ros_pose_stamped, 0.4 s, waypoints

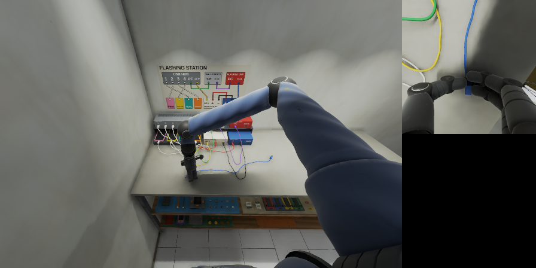R 629 -25 10, 0 0 -100, -99 -17 0, 2, tips 0 -15 159, 15 4 159, -15 15 160. Base. Camera 142 -17 760, 75 -11 -65, -15 -99 0
pose: {position: {x: 0.6291, y: -0.0250, z: 0.0102}, orientation: {x: 0.765, y: -0.644, z: 0.000, w: 0.001}}
gripper: {position: 0.0023}
thumb: {thumb_x: 0.0000, thumb_y: -0.0154, thumb_z: 0.1590}
index: {index_x: 0.0152, index_y: 0.0041, index_z: 0.1593}
middle: {middle_x: -0.0152, middle_y: 0.0146, middle_z: 0.1602}
base: {forward: 0.0000, left: 0.0000, turn_left: 0.000}

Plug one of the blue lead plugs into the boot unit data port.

pose: {position: {x: 0.6356, y: -0.0706, z: 0.0498}, orientation: {x: 0.684, y: -0.730, z: 0.003, w: -0.002}}
gripper: {position: 0.0000}
thumb: {thumb_x: 0.0000, thumb_y: -0.0073, thumb_z: 0.1550}
index: {index_x: 0.0152, index_y: 0.0009, index_z: 0.1575}
middle: {middle_x: -0.0152, middle_y: 0.0077, middle_z: 0.1572}
base: {forward: -0.0002, left: 0.0000, turn_left: 0.000}
